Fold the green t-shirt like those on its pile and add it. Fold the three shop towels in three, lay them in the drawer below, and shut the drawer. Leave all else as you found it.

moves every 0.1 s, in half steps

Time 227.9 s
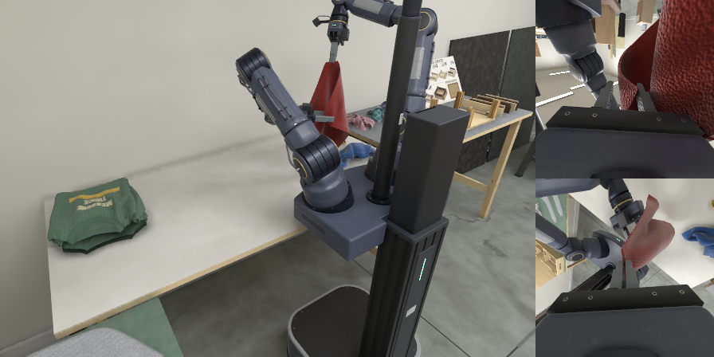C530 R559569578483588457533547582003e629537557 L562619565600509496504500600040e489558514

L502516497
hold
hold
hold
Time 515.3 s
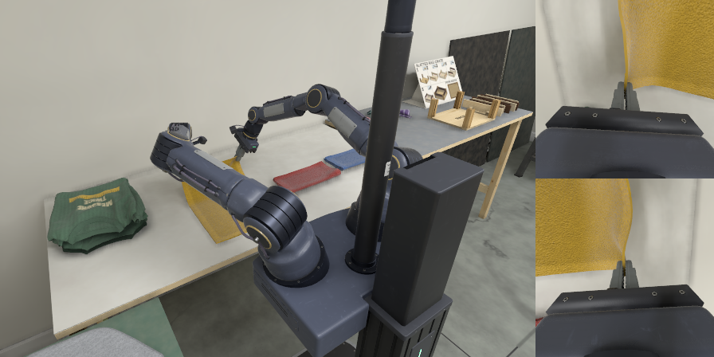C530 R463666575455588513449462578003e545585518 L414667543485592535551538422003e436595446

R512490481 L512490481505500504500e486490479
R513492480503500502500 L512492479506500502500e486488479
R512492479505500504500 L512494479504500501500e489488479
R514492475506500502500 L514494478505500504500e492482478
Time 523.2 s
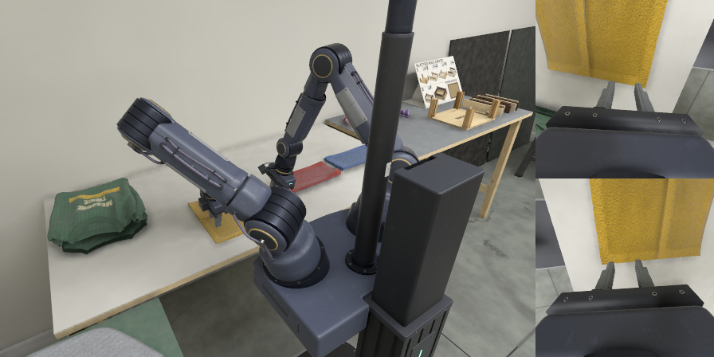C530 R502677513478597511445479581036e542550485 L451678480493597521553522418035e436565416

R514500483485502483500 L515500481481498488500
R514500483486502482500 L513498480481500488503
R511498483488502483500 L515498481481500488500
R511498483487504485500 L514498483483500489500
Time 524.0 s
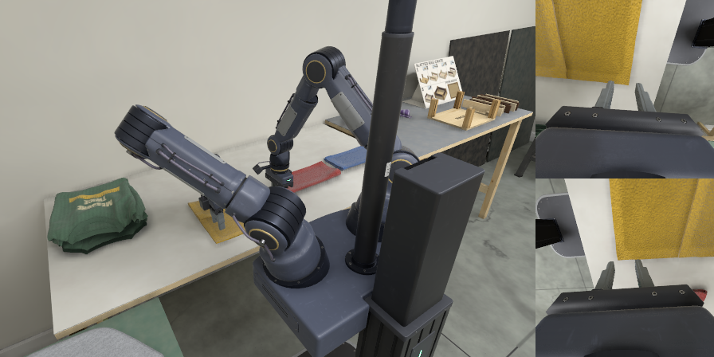C530 R505678508496600497445500584036e538552482 L455678475505600503555500416038e434569416

hold
hold
hold
R502524497 L501524498
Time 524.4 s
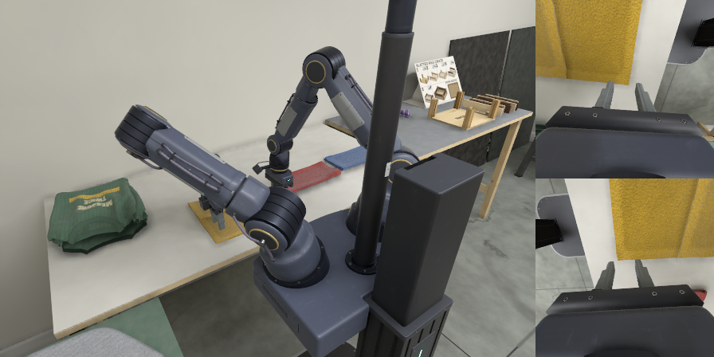C530 R505678508496600497445500584036e538552481 L455678475505600503555500416038e433569416

R504546495 L500548500e484532518
R502552497 L498552499e484540520
R500546497 L498546499
R501540496 L501538498
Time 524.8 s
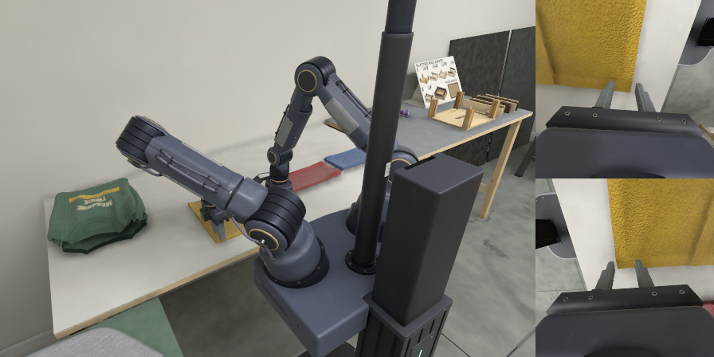C530 R505689507496600497445500584036e533559486 L455690475505600503555500416038e431576420

R502532497 L501532498
R502522497 L501522498
R502514497 L501512498
L501504498
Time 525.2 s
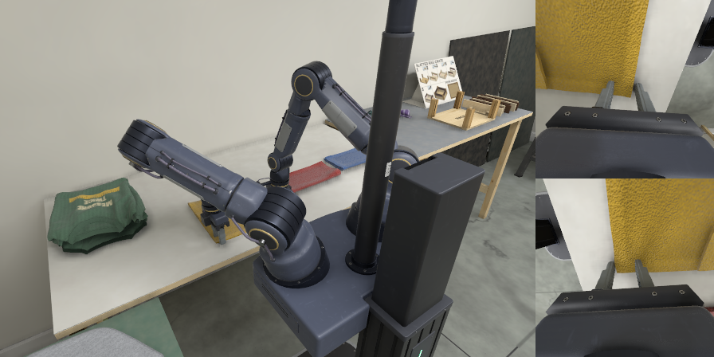C530 R505693507496600498445499584036e531562488 L454693475504600503555500416038e430579422

hold
hold
R502504497498500499495 L503504500500500500494
hold
R502504497498500499495
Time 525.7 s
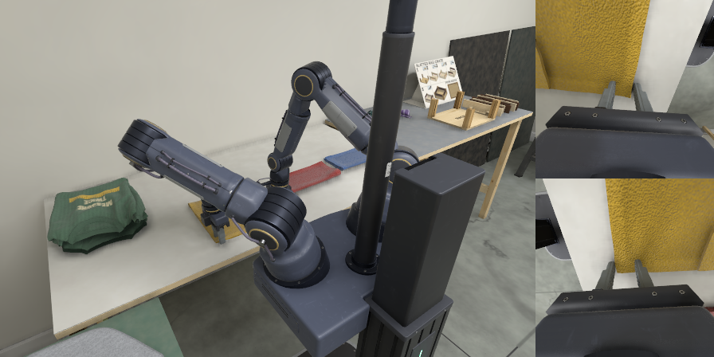C530 R505693507496600498445500584036e530562487 L454693475504600504555501416032e430579423

L502504497
hold
hold
R502504497499500502494 L502504497498500499493
R503504500 L501504498
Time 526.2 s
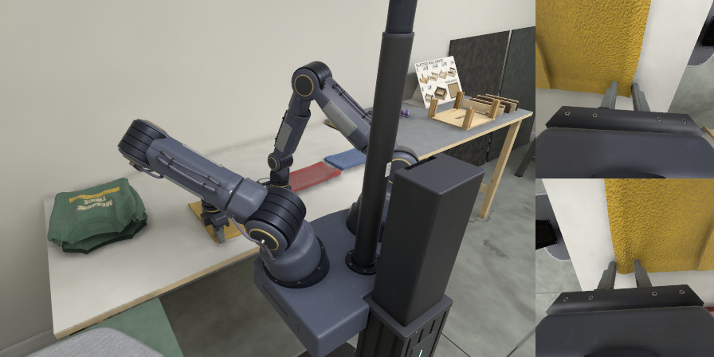C530 R505693507495600498445499584032e531562488 L454693475504600504555501416026e430579423

R502504501498500499490 L500504500498500499494
R499504504 L500504503
R499504504498500499490e493508499 L500504503497500500495
R500504503498500499492 L499504504
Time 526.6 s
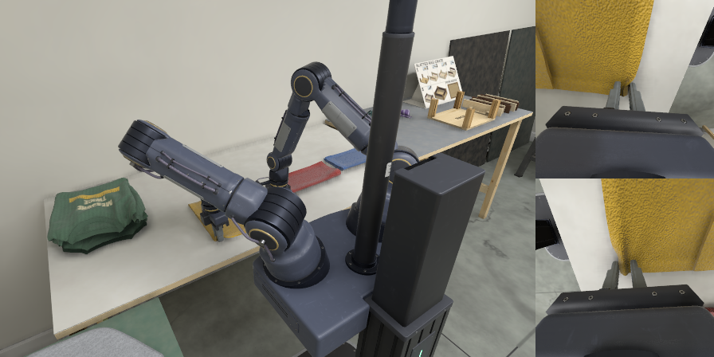C530 R504693508496600498445500584014e530563488 L454693476504600503555501416015e430579423

R499504504500500500490 L499504502498500499495
R500504503 L498504503
R500504503500500500496 L498504503500500500496
R499504504 L499504504
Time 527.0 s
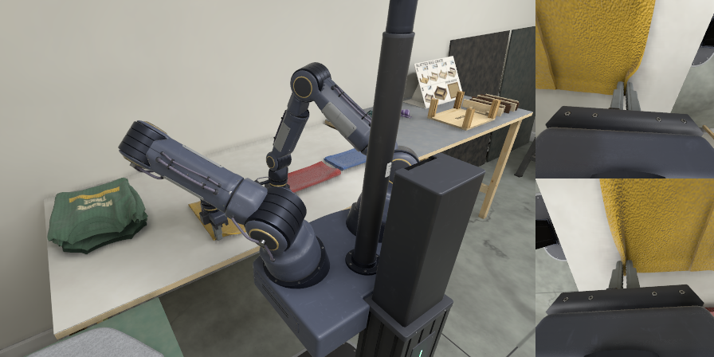C530 R504693509496600498445499584005e530563487 L453693477504600503555500416004e430580423

R499504504 L499504502500500500495
R499504504 L496504505
R498504506 L496504505
R499504507500500500490 L498504506
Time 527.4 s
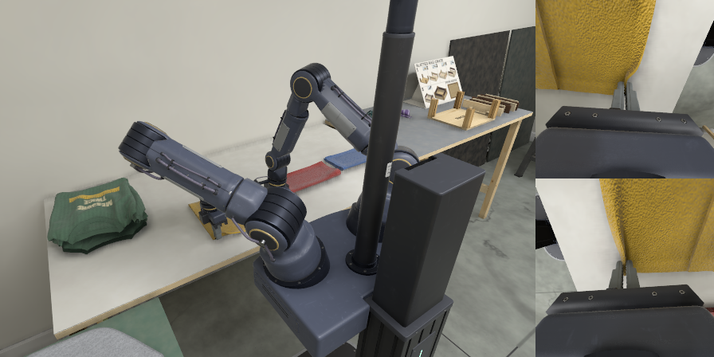C530 R503693509496600498445500584004e530564488 L452693478504600503555500416003e430580423

R501498506 L499498504
R501488506502500501500 L499486504502500501500
R501476506503500502500 L499474504505500504500
R499466504505500504500 L499466504505500504500
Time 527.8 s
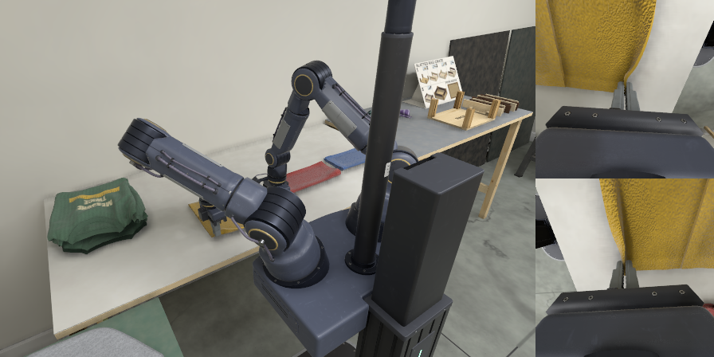C530 R503690511494600499445498584004e531562487 L452690479503600505555503416003e430578423

R498462506506500505500 L499464507505500504500
R497464510505500504500 L497462510506500505500
R495462513506500502500 L495460513506500505500
R492460517506500502500 L493462515505500504500e501488486
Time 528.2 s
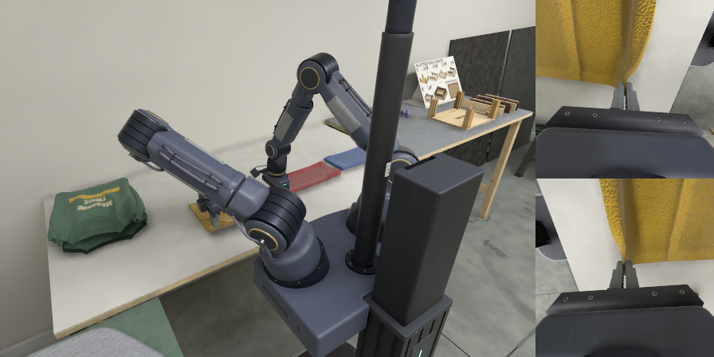C530 R501682513492600503445493583004e534556484 L450682482500600509555508417003e433572420

R490460520 L488460521e499492489
R485460526502500501500 L485460529
R483462535 L483462535
R479468540 L480468538
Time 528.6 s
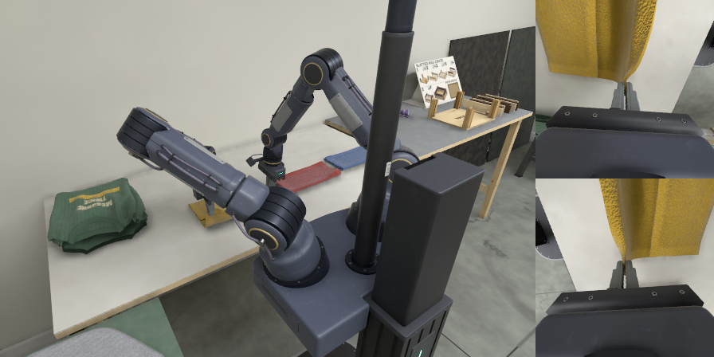C530 R498674519491600504445492583004e537553482 L447674487500600509555508417003e433571419

R476474544497500500500e493514512 L476474544498500499500
R474482546494500498500e487526520 L474482546495500496500
R472488549494500495500 L472488549494500495500
R471492551492500494500 L471490551494500495500
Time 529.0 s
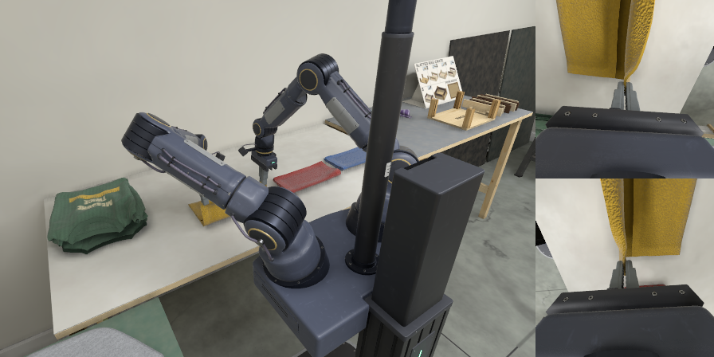C530 R491670530494600500445497584004e535557486 L440670499503600506555503417003e432575424

R471498551491500495500 L471496551491500495500
R472504549491500495500 L472504549491502495500
R473514547489500494500 L474514546491500495500
R474522543489500494500 L477522543489500494500
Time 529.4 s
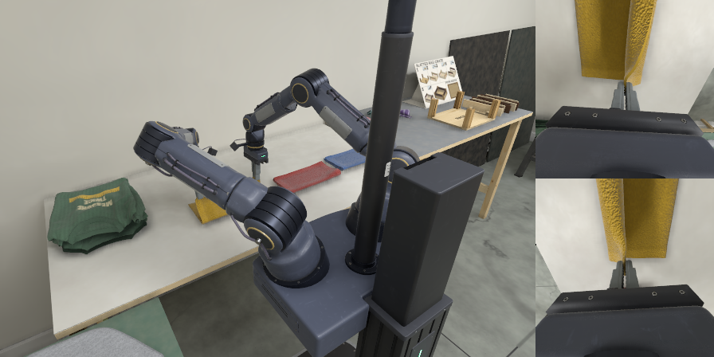C530 R484672541499600493445506584004e530569495 L433672509507600498555495417003e433584435

R478526538491500495500 L479528540491500495500
R481528534491500495500 L481528534492500497500
R486530527492500497500 L485528526494500495500
R487530523495500496500 L488530521494500495500
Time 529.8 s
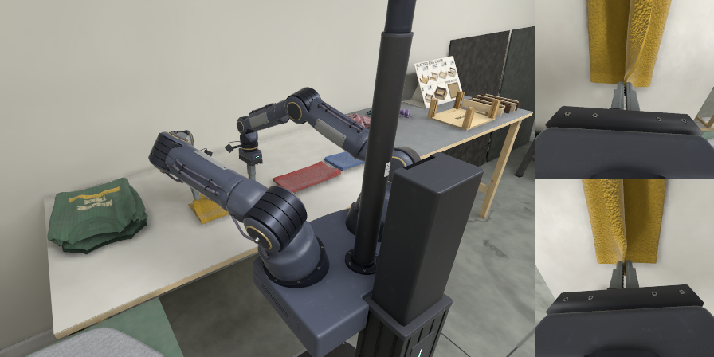C530 R479678548502599487446512583004e527585503 L429679516512599493554487417003e436595446

R491530518495500496500 L491530518494500498500
R493532515 L493530515496500499500
R496530512496500499500 L494530511497500498500
R497526508496500499500 L497526508497500498500
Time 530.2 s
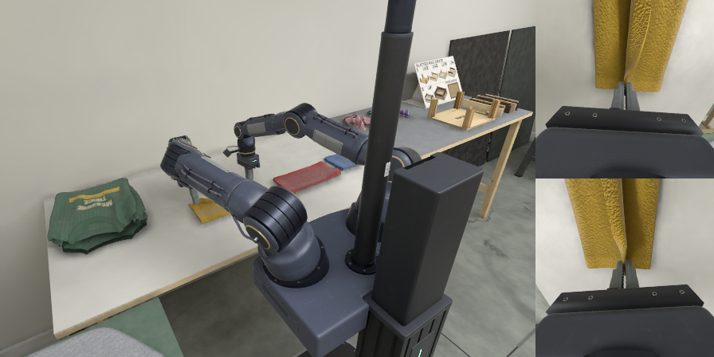C530 R477685552504599484446516583004e526599507 L427685520514598489554484417003e440605453

R499520504497500498500 L498518506
L502508501
hold
hold
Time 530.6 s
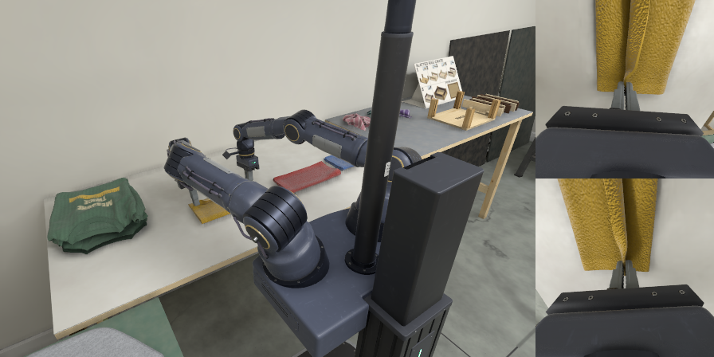C530 R477687552505598483446517582004e526605508 L427687521514598489554483418003e441608455

L502498497498500499500
hold
hold
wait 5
R503498500500500500510 L499498502500500500510
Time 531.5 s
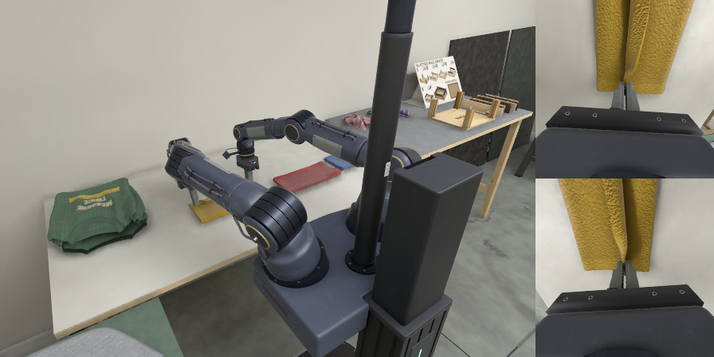C530 R477687552505598483446517582004e526604508 L427687521514598488554483418003e442608455

R500498503500500500517 L499498504500500500518
R499500504502500501500 L498500506502500501500
R498500506503500502520 L498500506503500502525
R498500506505500504500 L496500505505500504500
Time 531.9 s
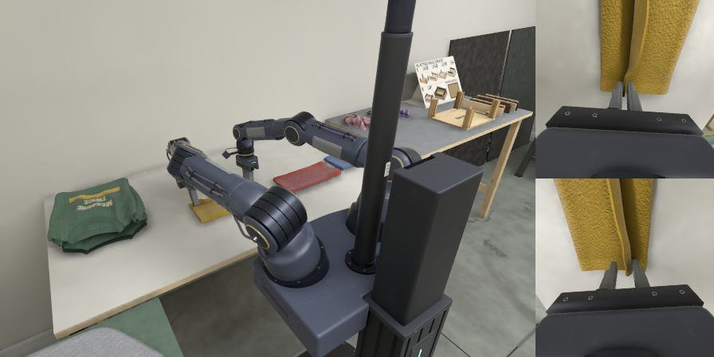C530 R476687554504599484446516583028e526606508 L426688522513599490554484417015e443609456

R498500506505500504500 L498500506506500505515
R498500506506500505500 L497498508508500506500
R495500509511500506500 L494498511509500505500
R495498513511500506500 L492500514511500506500
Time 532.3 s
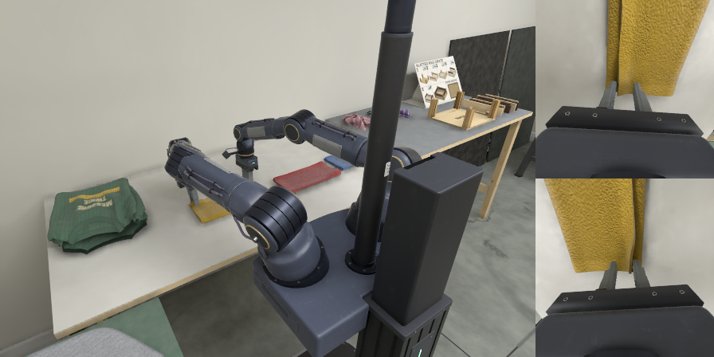C530 R475688556501599489445509583028e526604508 L424688524510599495555490417030e442608455

R491498518511500506503 L489500517509500507500
R490498520511500509500 L488498519509500507500
R489500517511500509500 L490498520512500507500
R489498517511500506500 L489498517512500507500
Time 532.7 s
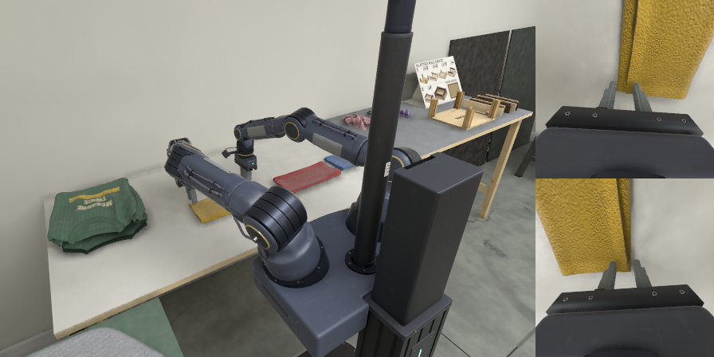C530 R472688560495600497445500584031e526602508 L421688529505600503555500416030e441607455

R492498517511500506500 L491498515511500506500
R493498515512500507500 L492498514509500507500e497504495
R494496511512500507500 L494496511511500509500e490500490
R496490505509500507500 L498490506512500507500
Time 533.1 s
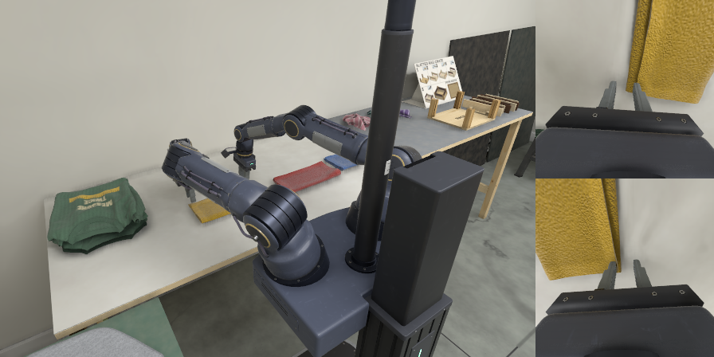C530 R469688564490599506445490583031e525600507 L419688532499599511554510417030e440606453

R502482501509500507500 L499480502512500507503
R500466500512500507500 L500466500512500507500
R502460497512500507503e498452480 L502460497509498507500
R504456495508500506500e499456479 L506456495505488504500
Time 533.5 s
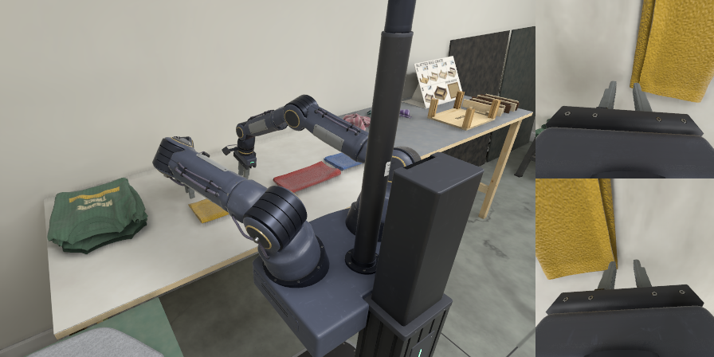C530 R469683564486598513446482582031e525589503 L419683533494598518554519418030e437599448

R509458495508500503500e502460484 L510456490501478498505
R513458487506500502500e508454483 L516454482498472496500
R517454478506500502500e510446477 L521452476498470496500
R522454474506500502500e512444474 L529450469498470496500
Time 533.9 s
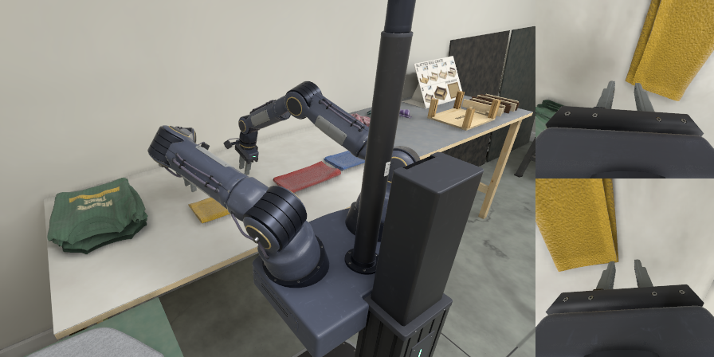C530 R471673561483597518447475581034e527578498 L422672529492598518569518430035e437590445

R524458473506500502503e512448474 L533452465498470496500
R524462473505500504500e514450473 L533456465498470496500
R525466471505502504500e514456473 L534462463497470495503
R525476471504502501500e514462475 L533468465497470495500
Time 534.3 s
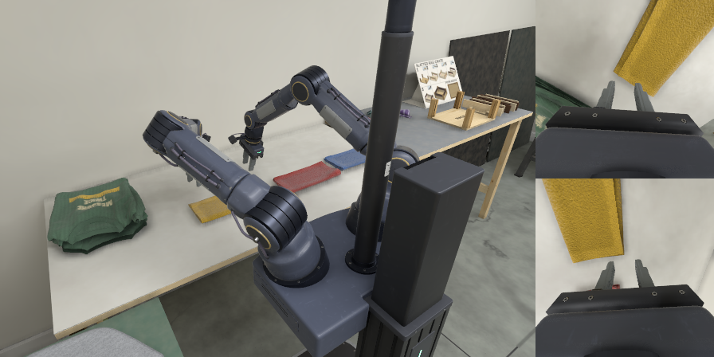C530 R476664556480595522448470580037e531566492 L429663522491599514584515448035e438578439

R524484473504500501500e512470479 L531472466498472496505
R520490475506500502500e509474479 L530478468498472496500
R521492476506500502503 L530484468497470495500
R520494478506500502500 L529486469497470495500
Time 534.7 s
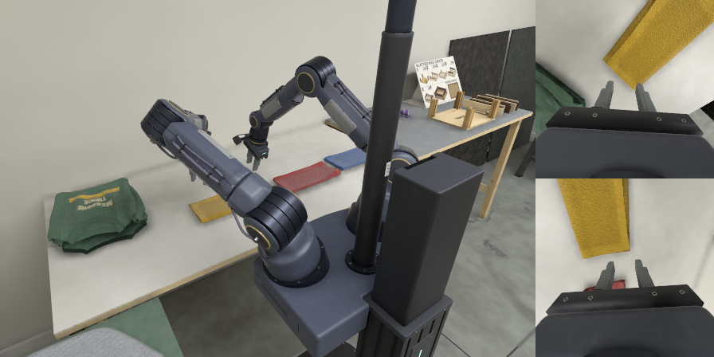C530 R481662550479594526448466579037e534559487 L435659515492599511594511468040e440571435

R520496478506500502500 L528484471498472496504
R521496476506500502500 L529486469498472496500
R521496476506500502500 L530486468498470496500
R521496476 L529486469498470496500
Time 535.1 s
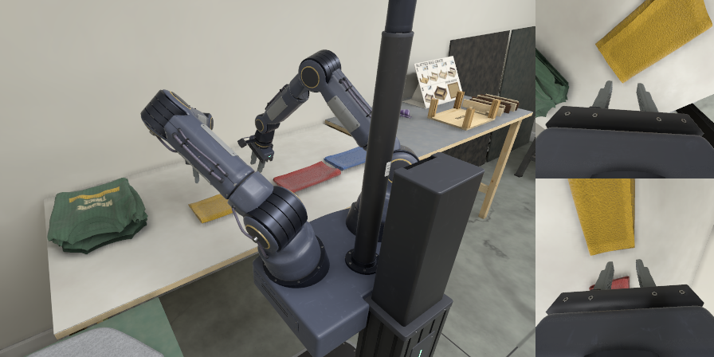C530 R485661545477592531449462577040e536554483 L441656508493599508599508490044e443565432

R520496475503500502500 L529488469497472498504
R521496476506502502500 L530490468495472496500
R521496476506502502503 L530490468497470495500
R521496476506500502500 L530490468498470496500
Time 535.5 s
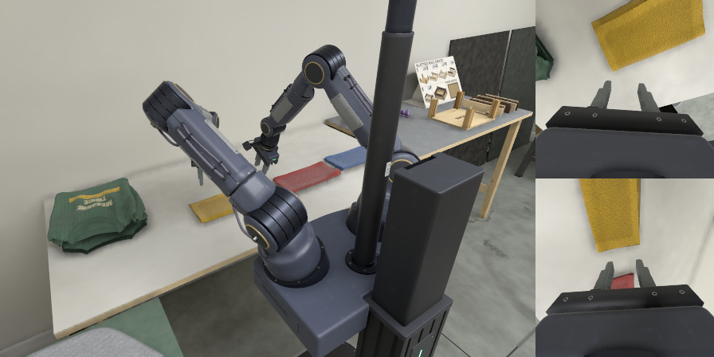C530 R489661540476591534450458576040e537551478 L447654502494600504599505512048e446560429

R521496476506500502500 L530490468498472496504
R522496474506500502500 L530492468498472496500
R521498476505500504500 L530494468498472496500
R521498476505500504500 L530494468498470496500
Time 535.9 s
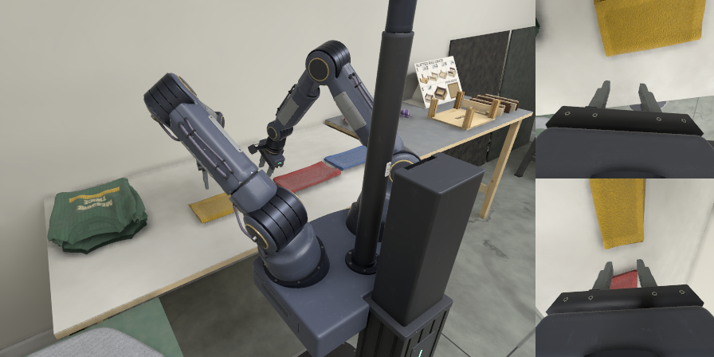C530 R494660535474589538451454574043e539547474 L453652495497600502594502533052e449555426

R521498476506500502500 L533494467498470496504e507488485
R522498474506500502500 L533496467498472496500
R521498476504502501500 L529498469498474496500
R514498485 L518498481498484496500
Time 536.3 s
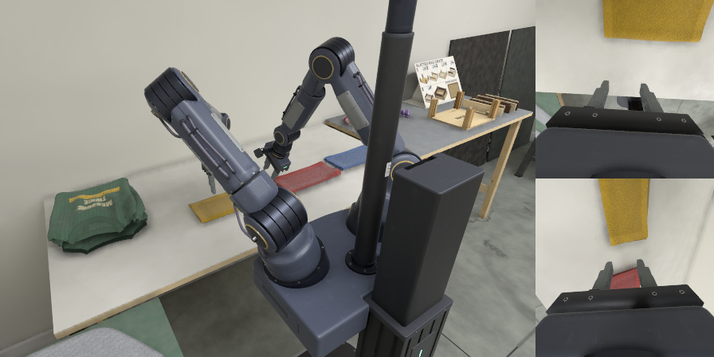C530 R498660530473587541452450573043e540545469 L460652488499600501585500553056e451551422

R506498495502500501500 L506498492498494499500
hold
hold
L503498500
hold
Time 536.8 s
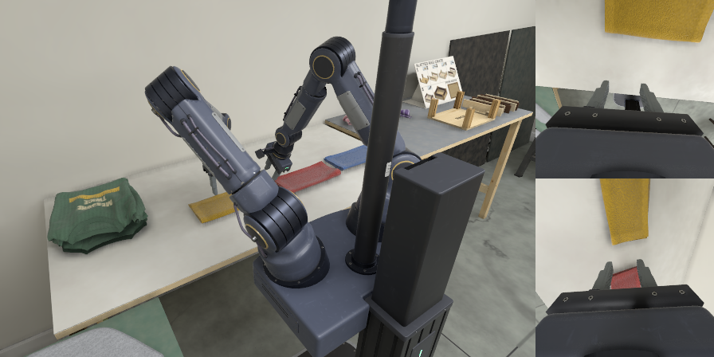C530 R499660530472586542453450572043e541545468 L461652487500600500584500555056e451551422

R500500500
hold
R500498500
hold
R501498498
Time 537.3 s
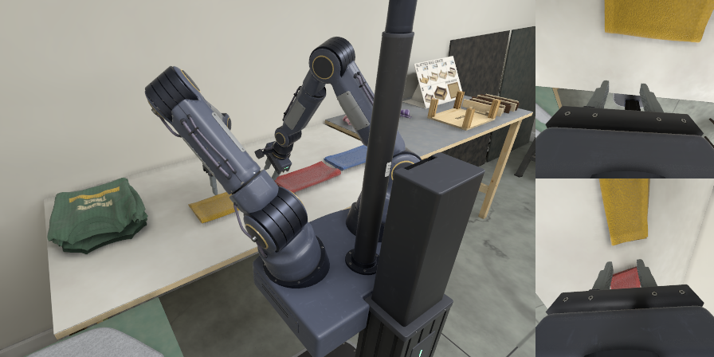C530 R498660530472586542453450572043e541545469 L461652488500600500584500555056e451551422

hold
B499499500
B496495500
B491488500
B485482500
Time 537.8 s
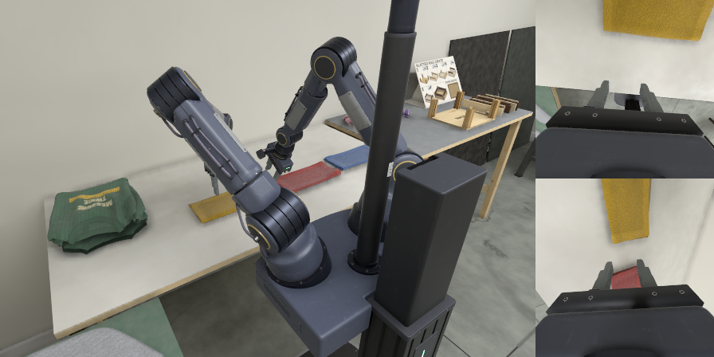C530 R501660530473587542452450572043e544545468 L463652487500600500584500555056e454551421

B481477500
B476471500
B473467501
B468462501
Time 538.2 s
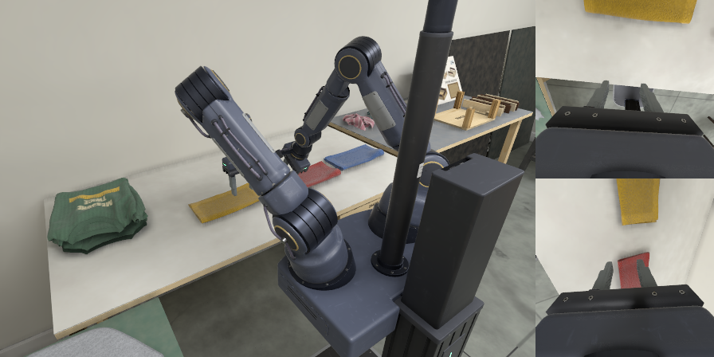C530 R517660528472586542453450572043e559545466 L479652485500600500584500555056e470551419

B465458500
L504498498 B462454500
B460450500
B458448501
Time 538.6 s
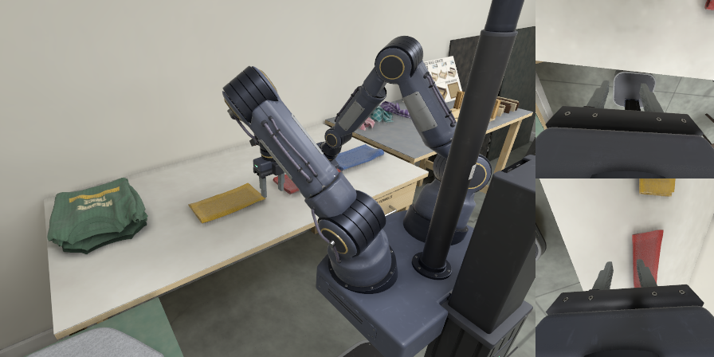C530 R542660525472586542452450572043e585545463 L505652482500600500583500555056e495551416

B456447501
B456446500
B455446500
B454445501
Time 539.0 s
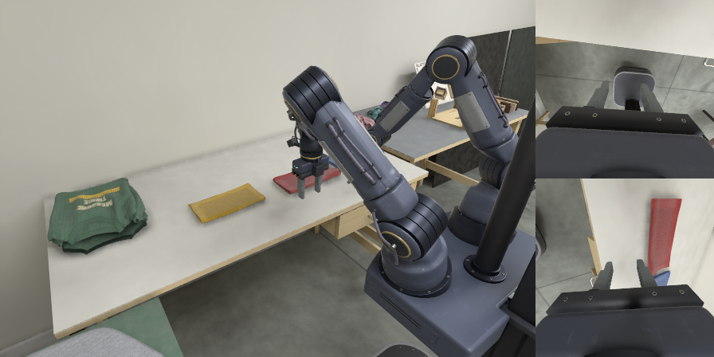C530 R572660521472587542452450572043e615545460 L535652479500600500583500555056e526551413

B456447501
B457447500
B460451500
B461452500
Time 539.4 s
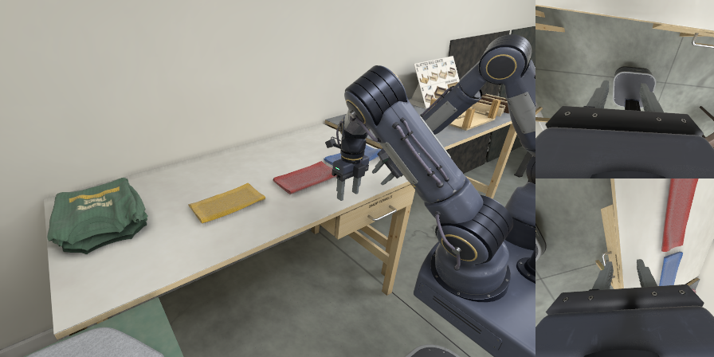C530 R602660518472586542452450572043e644545457 L564652475500600500583500555056e555551409

B465457500
B467460500
B471465501
B475470501
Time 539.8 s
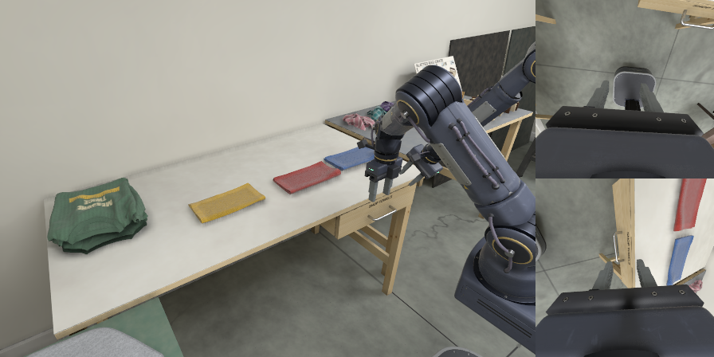C530 R625660515472586542452450572043e667545454 L587651472500600500583500555056e578551407

B479475500
B484480500
B489486500
B494492500
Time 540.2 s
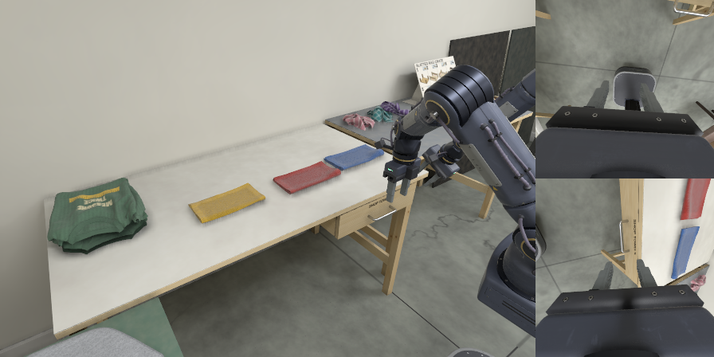C530 R636660514472586542452450572043e679545453 L599651471500600500583500555056e590551405

hold
hold
hold
hold
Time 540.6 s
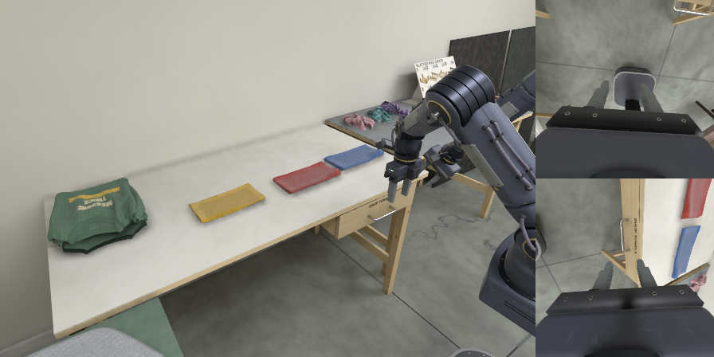C530 R637660514472587542452450572043e679545453 L599652471500600500583500555056e591551405

hold
hold
hold
R499518502503500502500
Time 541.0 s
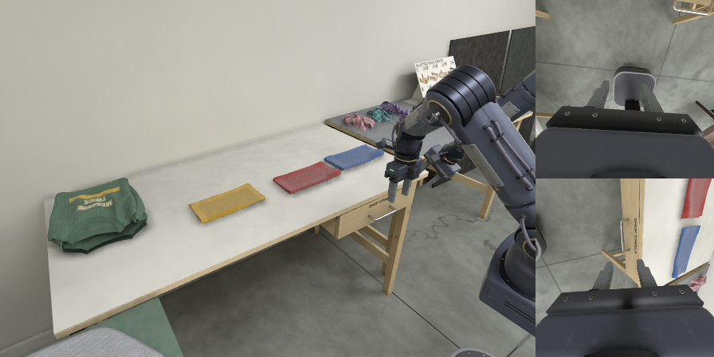C530 R637660514472586542452449572043e680545453 L600652471500600500583500555056e591551405

R495538506505500504497
R493552509508500503500
R490558513511502506500
R490564513509502507500
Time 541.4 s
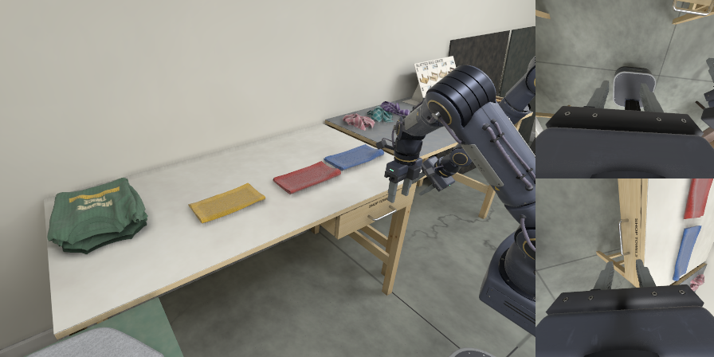C530 R634673516469582548455443569040e671553456 L599652471500600500583500555056e591551405

R488568516511500509496
R487570520512500507500
R486570522512502507500
R486570522511502509500
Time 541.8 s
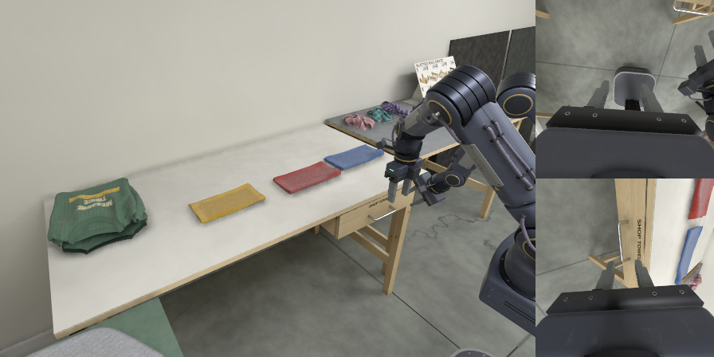C530 R631688521465576555459435564036e660568461 L599652471500600500583500555056e591551405

R486568525511500509497
R485562526511500506500e470580522
R485560526511500506500
R486552527508500506500
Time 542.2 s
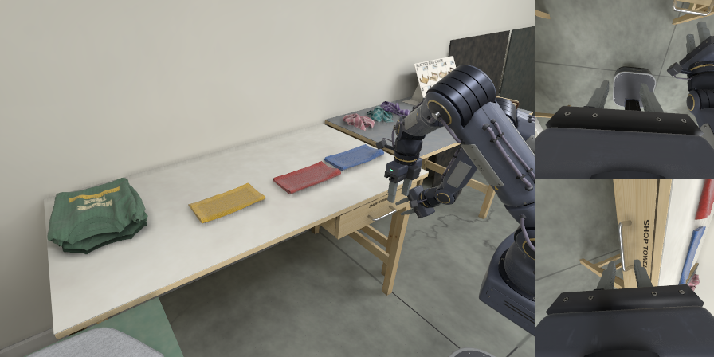C530 R627703527462570560462429559033e652586465 L599652471500600500583500555056e591551405

R486548525506500505500
R486542525508502503500
R487536523508502503497
R491530521506500505500
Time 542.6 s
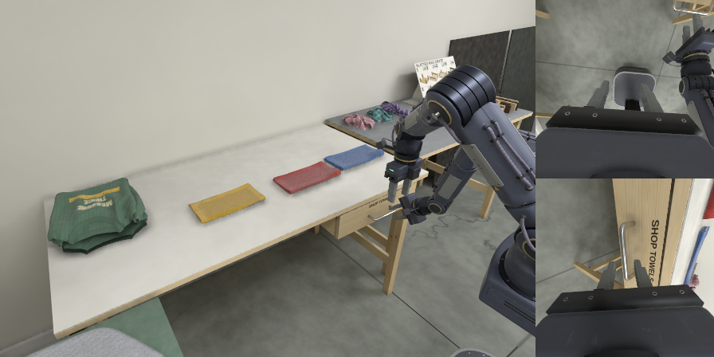C530 R624712532460566564465425556033e649599466 L599652471500600500583500555056e591551405

R492522517505500504500
R495510509
hold
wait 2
R501500498
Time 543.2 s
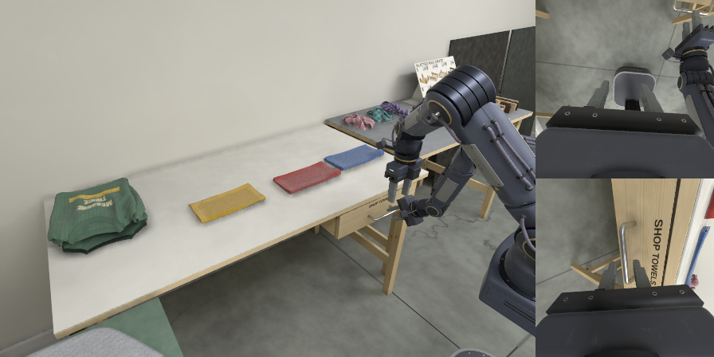C530 R623714534460564565466423555030e649603467 L600652471500600500583500555056e591551405

hold
hold
hold
R494508511
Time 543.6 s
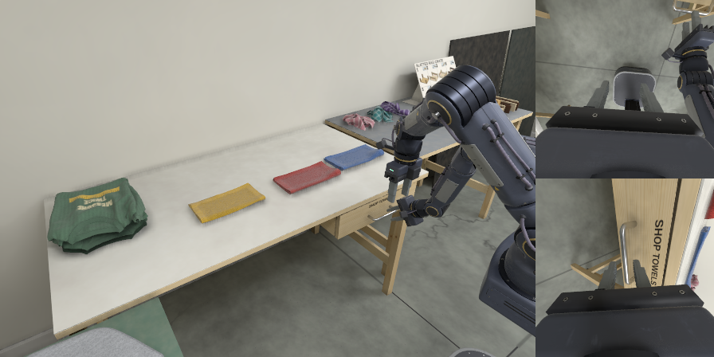C530 R622714534460564565466424555030e649604467 L599652471500600500583500555056e591551405

R488520521
R488524526
R488522521500500500497
R491516518
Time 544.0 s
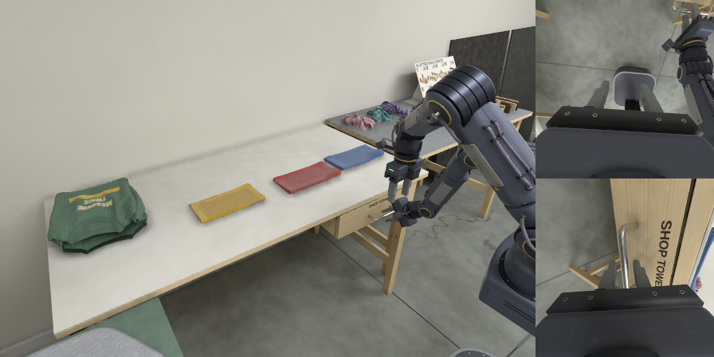C530 R619720539460565565466424555030e649610469 L599652471500600500583500555056e591551405

R493514515
R494510511
R498506506
R500502503
